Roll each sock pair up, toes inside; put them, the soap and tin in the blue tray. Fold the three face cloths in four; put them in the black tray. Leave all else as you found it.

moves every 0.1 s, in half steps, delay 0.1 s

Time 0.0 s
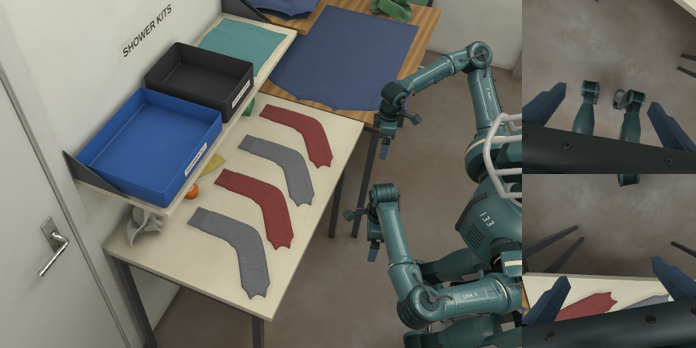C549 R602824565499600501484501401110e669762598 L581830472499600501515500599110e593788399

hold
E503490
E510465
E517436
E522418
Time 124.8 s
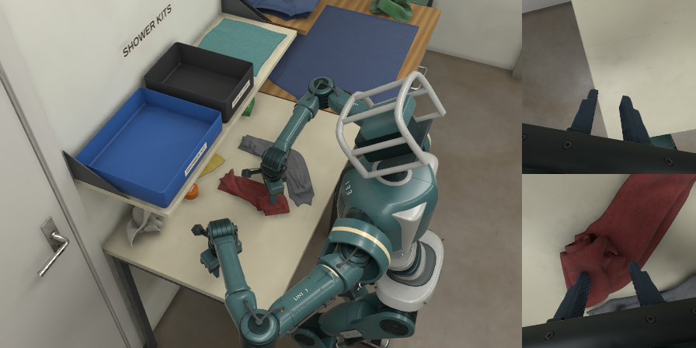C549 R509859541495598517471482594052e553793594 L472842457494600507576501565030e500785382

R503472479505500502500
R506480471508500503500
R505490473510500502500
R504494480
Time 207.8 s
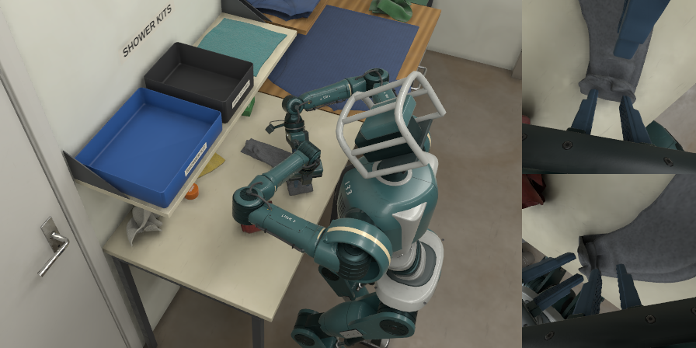C549 R533854567508587452486549586026e601801614 L535855548496597525598500517030e493791476

R500490500510500502500 L480468419497488499500
R500492496514500502500 L475466413495486498500
R501494488517500503500 L466468412495486498500
R501496479523500502500 L456474415495484498500
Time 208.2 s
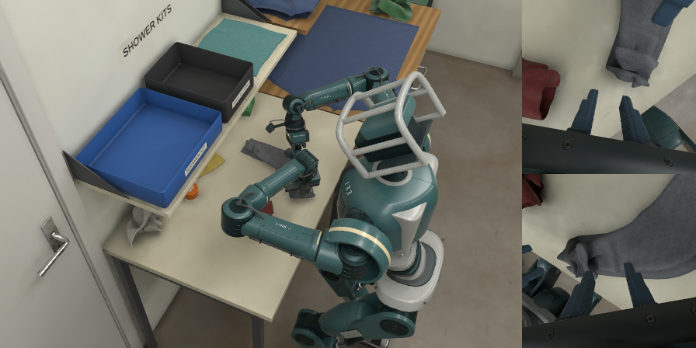C549 R533852567507591459485541590040e600800614 L530848531494597523597500526030e487786463

R504498471530500504500 L448480416492482497500
R505500464533500504500 L444482418489482496500
R507498464534500506500 L442484419490482498500
R506500466531500505500 L440486420492482497500
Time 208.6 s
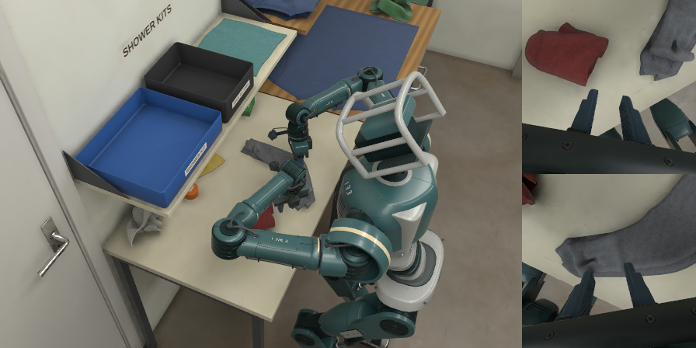C549 R534852561504597477485523596040e595799614 L521844515494598518593499537030e482783444

R506502471529500504500 L440488420492482497500
R505508478526500503500 L440492422492484497500
R503510483524498504500 L440496422495484498500
R502512486521498503500 L438498423495484498500
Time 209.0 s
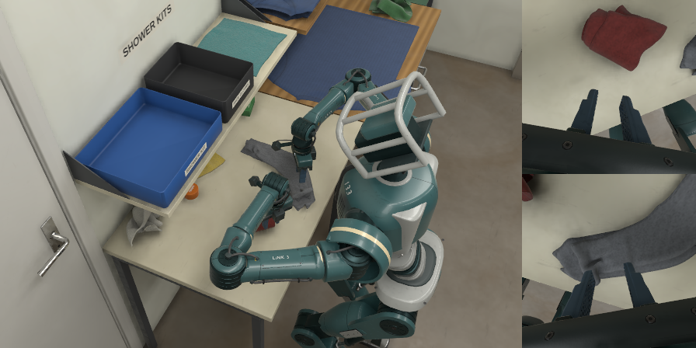C549 R535852555500600501484499599040e585799612 L507842496494599512587499550030e482782423

R502514486519500502500 L438500423495484498500
R503514488519500502500 L438500423496484497500
R504514489519500502500 L438502423497484499500e537502414
R502518490517500503500 L436502424497486499500
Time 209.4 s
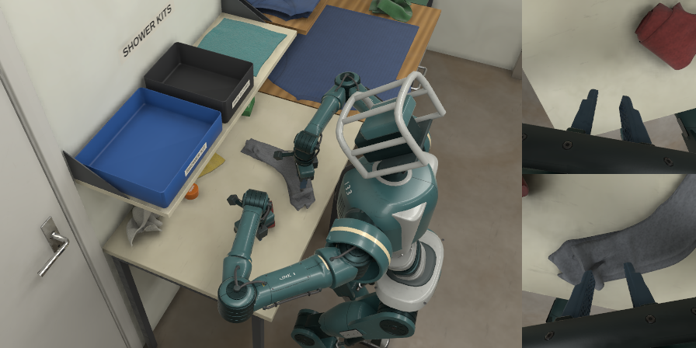C549 R535855552498599514484486598040e576800608 L495841481495599509581499558030e488784402

R501524493514500502500 L435502427497490499500
R501532497512500501500 L435504427497494499500
R500538500507500501500 L435506431
R501534502505500502500 L445504444
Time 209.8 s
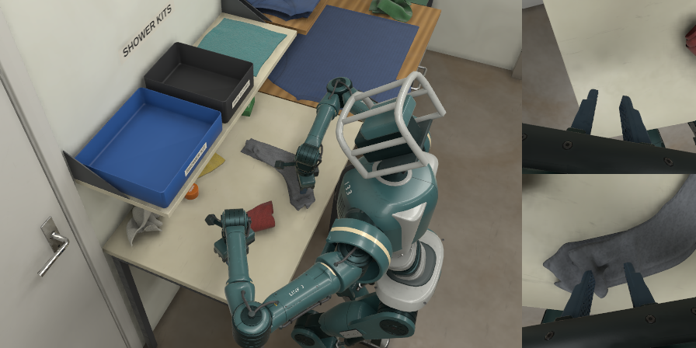C549 R536860551496597525484475596040e570803605 L482842465495600507577499564030e496785387

R499526503 L460504461
R498514501 L479502479
R500508500
hold
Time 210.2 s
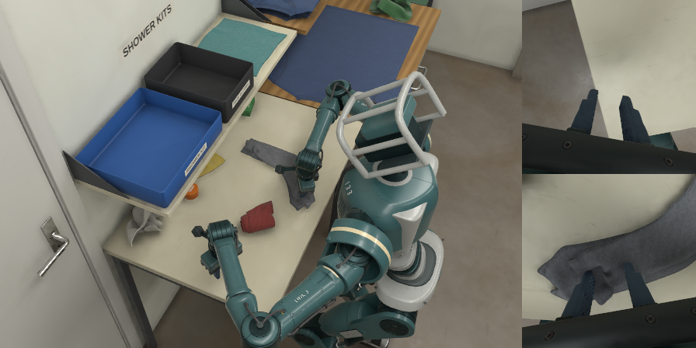C549 R536865551496596527484473595040e569805604 L473843456495600507576499564030e501786382

hold
R501496502497500499492
R500484500495500498500
R502472490490502498500
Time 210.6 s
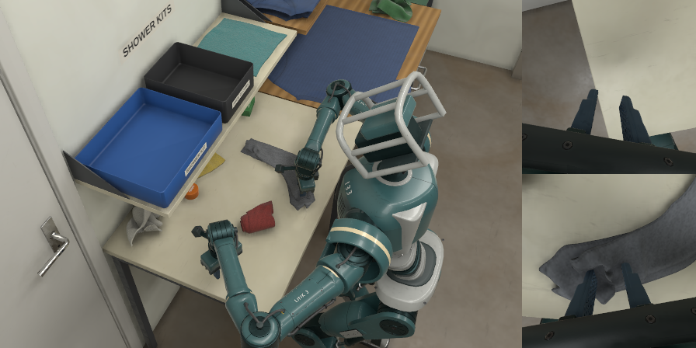C549 R536864551496597525484474595032e570805604 L473843456495600507576500565030e501786382

R504468476486502498500e499482503
R507480459484500499500
R509494449486500498500
R509500454489500496500
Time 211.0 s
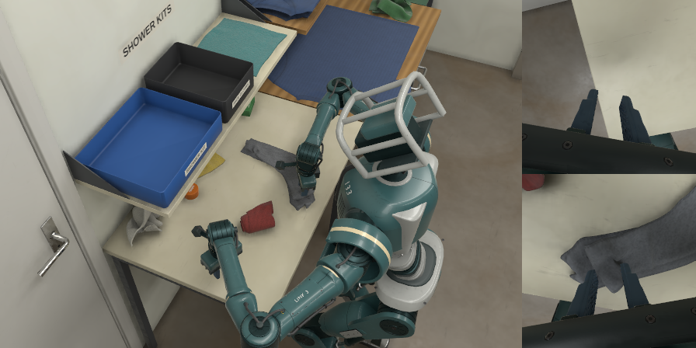C549 R536859546497599517485483597032e570803605 L473843456495600507576500565030e501786382

R506500466492500497500
R502500481496500500500
hold
hold
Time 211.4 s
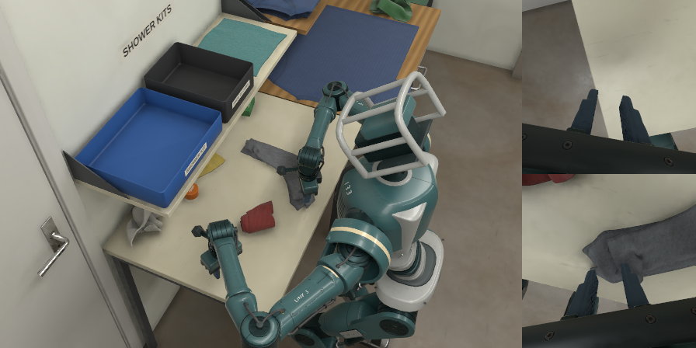C549 R538859538499599511484489598032e566805602 L473843456495600507576500565030e501786382

hold
R496504500502500499522
R490506498503500501500
R487510495505500502500
R485514496508500503500
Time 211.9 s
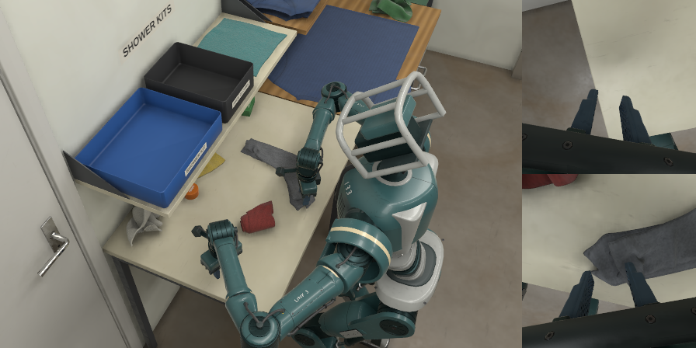C549 R537860538499599512484488598043e565805602 L473843456495600507576500565030e501786382

R490520498
R497522499
R500520500
R500514500
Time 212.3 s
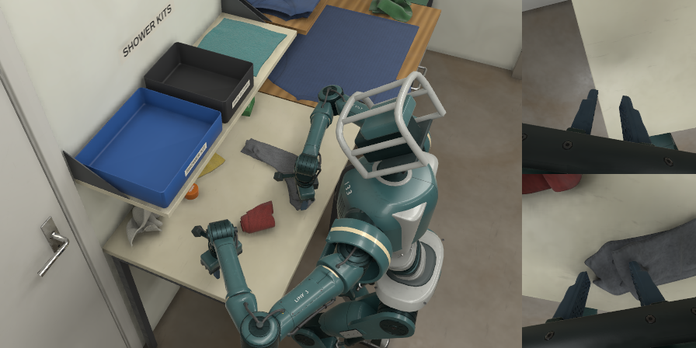C549 R535864537497599515484485598054e563807599 L473843456495600507576500565030e501786382

R500508500
hold
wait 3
R500502500
hold
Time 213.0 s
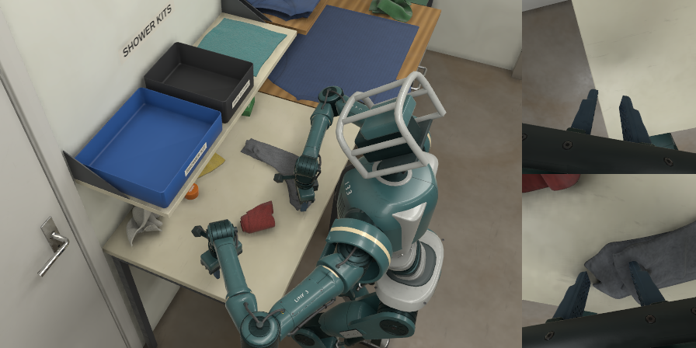C549 R535865537497599515484484598054e563808599 L473843456495600507576500565030e501786382

R498504501
R498504501
R501506502
hold
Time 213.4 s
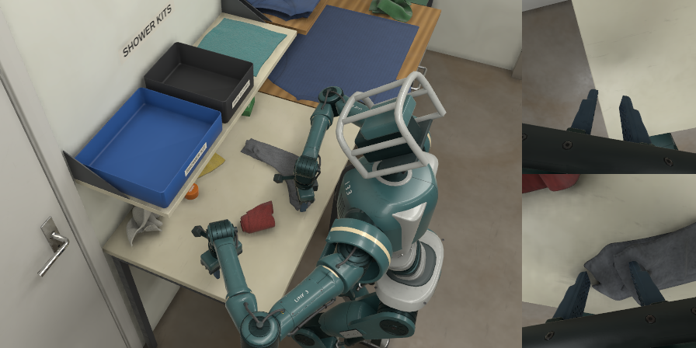C549 R535866538497599515484484598054e563808599 L473843456495600507576500565030e501786382

R500502500
R500502500
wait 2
R500502500500500500496
hold
R500502500500500500496
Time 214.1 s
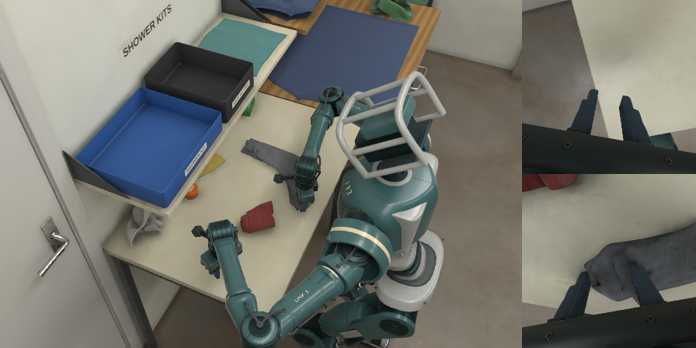C549 R535867538497599515484485598050e563808599 L473843456495600507576500565030e501786382

R500502500500500500496
R500502500500500500496
R500500500500500500496
R500500500500500500496
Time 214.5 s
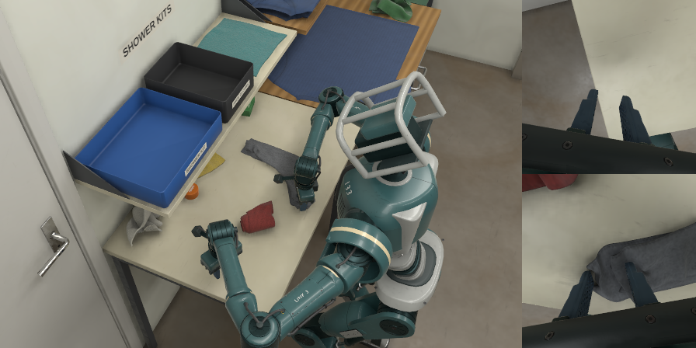C549 R535867538497599515484485598044e563808599 L473843456495600507576500565030e501786382

R500500500500500500496
R500502500500500500496
R500502500500500500496
R500502500500500500496
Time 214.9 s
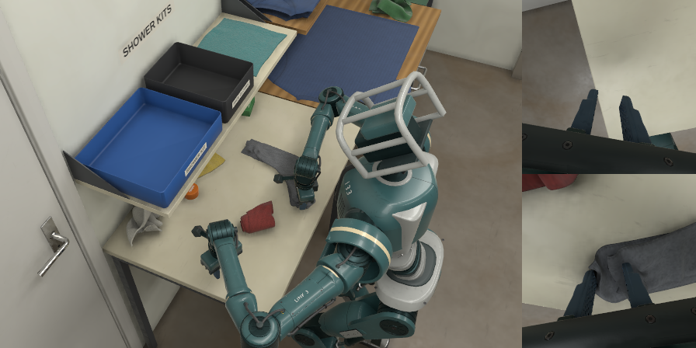C549 R535867538497599515484484598034e563808599 L473843456495600507576500565030e501786382

R500500500500500500496
R499500498500500500496
R499502498499500498496
R500502500499500498496
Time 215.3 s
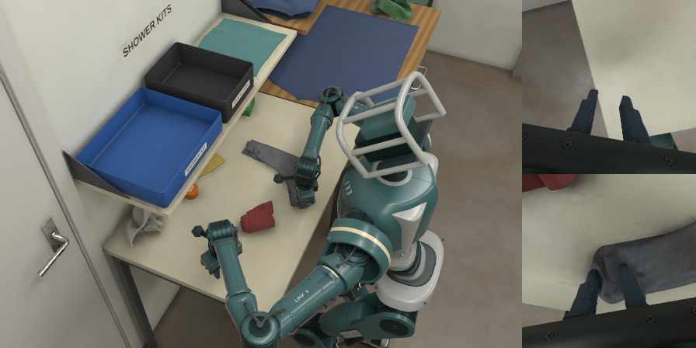C549 R535867538497599516484484597029e563808599 L473843456495600507576500565030e501786382

R500502500498500501496
R500502500498500501496
R500502500500500500496
R500502500500500500496
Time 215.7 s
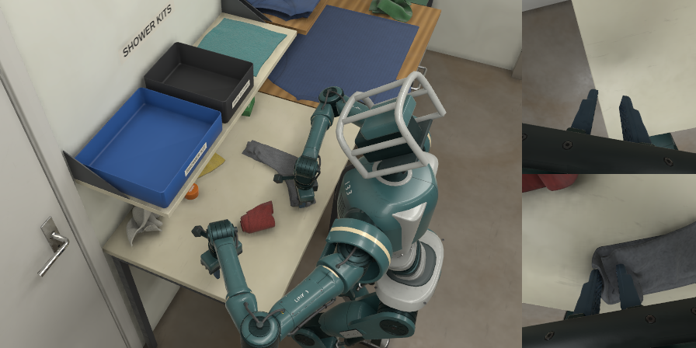C549 R535867538497599515484485598019e563808599 L473843456495600507576500565030e501786382

R500502500500500500496
R502502499500500500496
R502502499500500500496
R500502500500500500496
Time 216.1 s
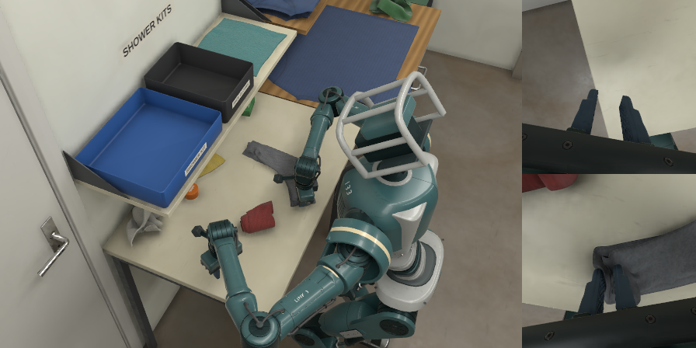C549 R535867538497599516485484598012e563808599 L473843456495600507576500565030e501786382

R500502500500500500497
R500504500499500498497
hold
R500502500498500501497
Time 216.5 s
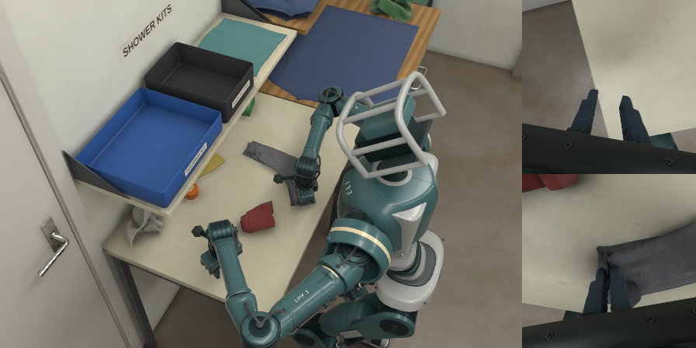C549 R535867538498599516484484598006e563808599 L473843456495600507576500565030e501786382

hold
R500504500
hold
R501504502
R501504502500500500505
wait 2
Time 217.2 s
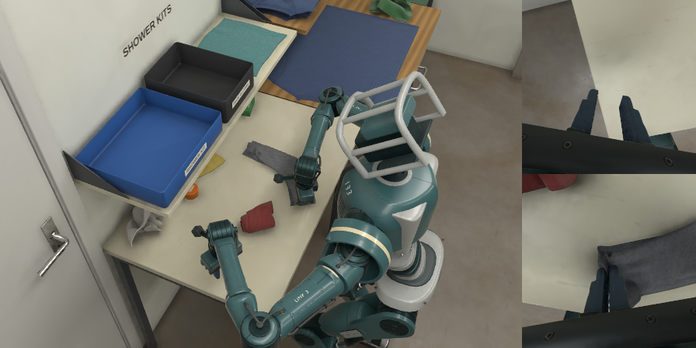C549 R535867538497599515485485598004e564808599 L473843456495600507576500565030e501786382

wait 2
R500500500495500498500 L514498516501504502508
R500492500488500497500 L530496532504508503500
R501482502478500495500 L548494551506514504500e484492518
R501476502471500494500 L560492563507518506500e477488531
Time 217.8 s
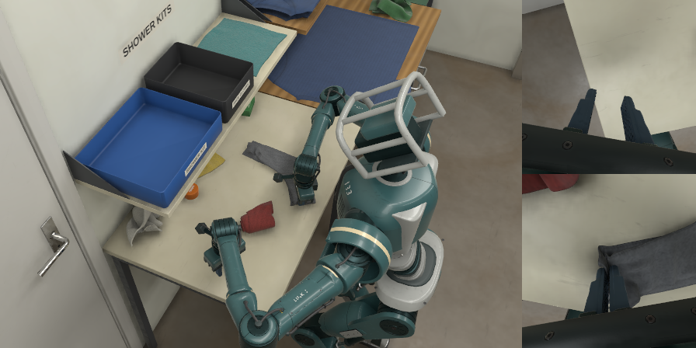C549 R535866538498599513484487598004e565808601 L475842458494600507578500563035e500786383

R499474503469500495500 L568494570509520505500e472488539
R498476505468500493500 L569496572510520507500
R498478510466500494500 L565496569511518506500
R498482514466500494500 L560498567513516505500
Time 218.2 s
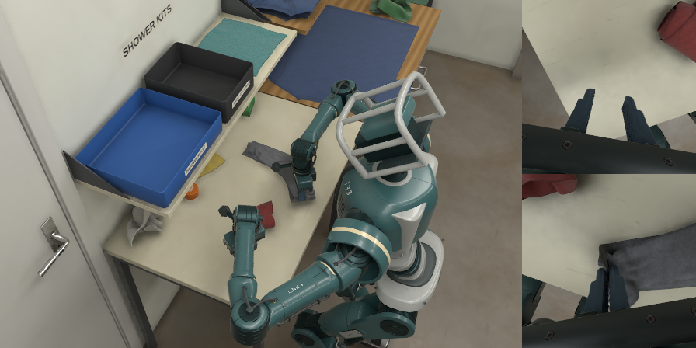C549 R535861538503599489484511598004e575806607 L489841474491598515586500551038e494784391

R496484520464500495500 L557502566513514505500
R494486520464500495500 L557504566513514505500
R496486520465500496500 L556502569513516505500
R497486521467500496500 L556504569513516505500
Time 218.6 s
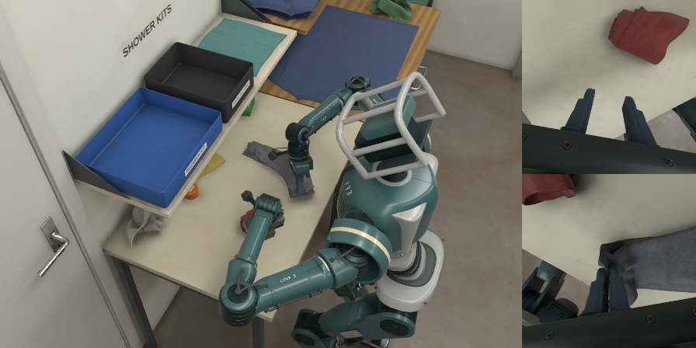C549 R534857542506594467485533593004e587806611 L500841486489597523591500542038e488784402

R496492524466500494500 L556508573513514505500e474502581
R493496528466500494500 L556512578513514505500
R495502531467502496500 L555514580512514503500
R495504531470502496500 L553516581514514502500
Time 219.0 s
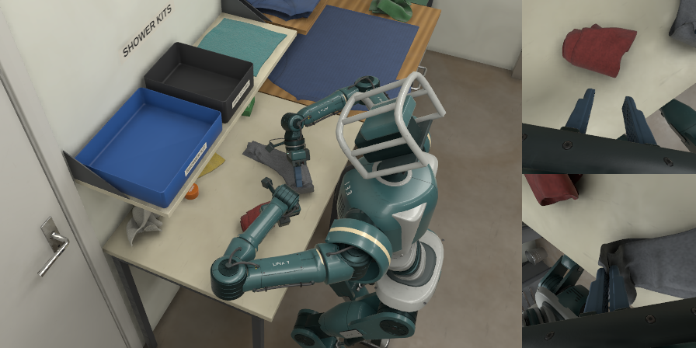C549 R533855547510581442487559580004e595807612 L514843504488593535595500531038e482785420

R495506531471500496500 L550516585514514502500
R495508531474500497500 L547520586512512503500
R494512529480500496500 L541522587511510504500
R495516527488500497500 L532524589510506502500
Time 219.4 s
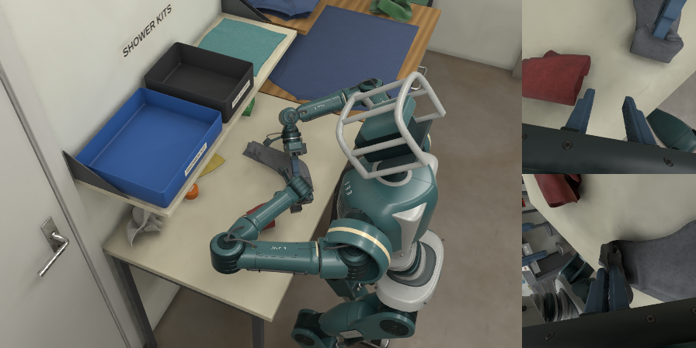C549 R532856554512566426490575566004e598810612 L525846522490589544598500521038e481791441

R496518524490500498500 L527526591509504500500
R496518524493500499500 L524526588509504500500
R497514521496500500500 L520520572507504501500
R498512514497500499500 L513514551505502502500
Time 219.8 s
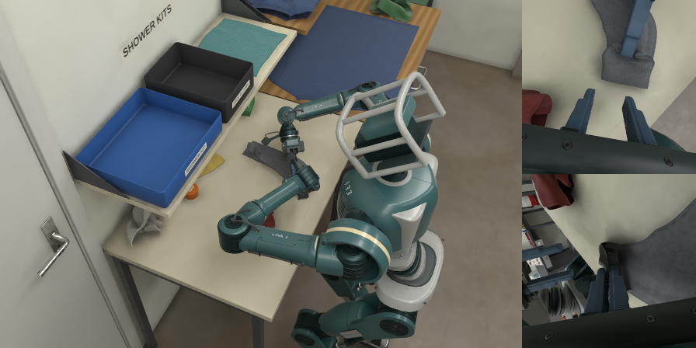C549 R531860559513560421491580560004e597812611 L530851539491586549598500518038e485796459

R499506507 L504508527
L500504509
hold
hold
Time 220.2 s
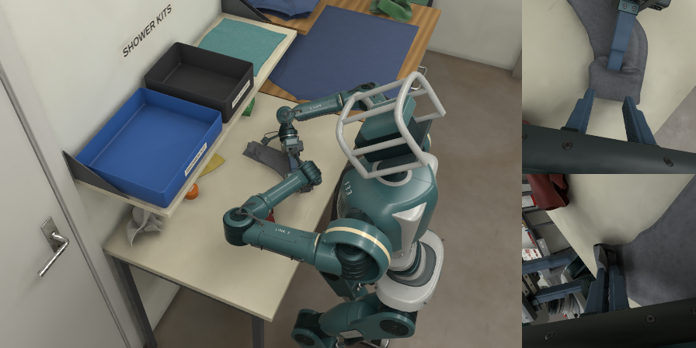C549 R531862561514559420491581558004e597813611 L533854548491585552599500517038e488798464

hold
R500500500498500501500
L499500498
hold
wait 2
